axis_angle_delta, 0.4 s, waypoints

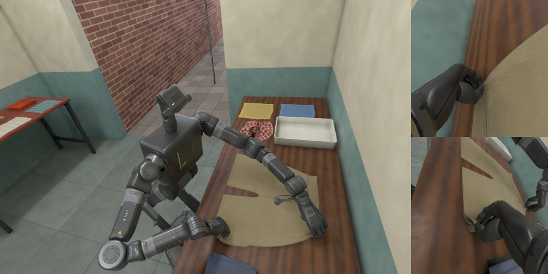R 334 -176 14, 0 2 -100, 28 96 2, 2, tips 16 43 120, 20 59 123, 4 61 123, -12 61 122, -28 63 109. L 700 35 15, 22 15 -96, -70 71 -5, 0, tips 17 -47 118, 21 -61 124, 4 -63 123, -12 -63 122, -28 -65 109. Base. Camera 708 -623 986, -50 64 -58, 83 53 -13

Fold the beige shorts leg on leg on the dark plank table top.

right position: 0.1 0.3 -0.3; rotation: -0.61 0.79 0.06 0.3; gripper: 1.1; thumb: 0.0 -0.5 0.3; index: 0.0 0.3 0.1; middle: 0.0 0.1 0.1; ring: 0.0 -0.2 0.0; little: 0.1 -0.1 0.0
left position: -0.3 0.5 -0.5; rotation: 0.73 0.66 0.20 0.2; gripper: 0.0; thumb: -0.1 0.3 0.2; index: 0.0 0.5 0.0; middle: 0.0 0.2 0.1; ring: 0.0 0.4 0.0; little: 0.0 0.5 0.0
base: 0.0 0.0 0.0
